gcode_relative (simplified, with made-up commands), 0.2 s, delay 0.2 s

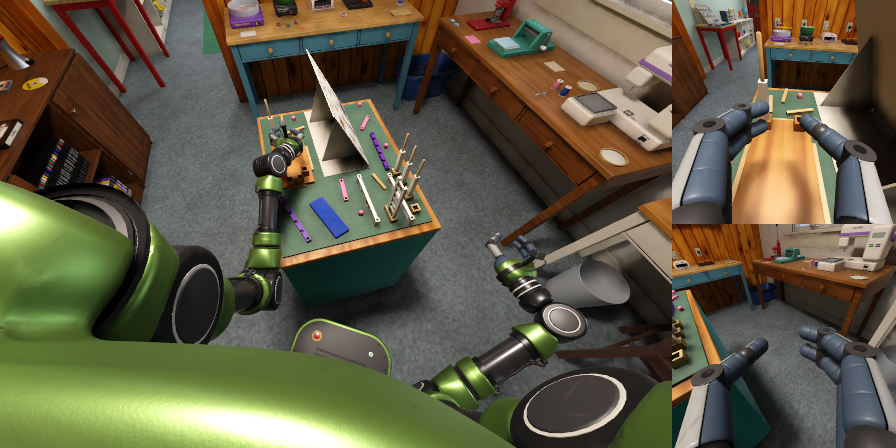R 515 -362 135, 96 -8 -27, -8 -100 2, 34, tips 0 -26 145, 12 25 146, -12 25 146. L 714 404 159, 80 53 -27, 54 -84 -4, 34, tips 0 26 145, 12 -24 147, -12 -25 147. Base. Camera 96 20 735, 47 15 -87, 30 -96 0

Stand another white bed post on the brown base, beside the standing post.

T1 G91 G1 X0.0 Y0.0 Z0.0 A0.0 B0.0 C0.0 S33.6
T2 G91 G1 X-9.4 Y-45.8 Z9.9 A-0.2 B0.7 C0.0 S33.7
